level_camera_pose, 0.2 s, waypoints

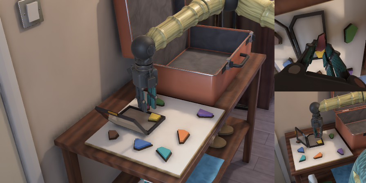R -7 672 1112, 1 100 0, 87 -1 49, 28. Camera 748, -3 48 87, 100 7 0
R498668528501600500587499549028

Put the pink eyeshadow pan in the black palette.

R487669523499600500570500571024
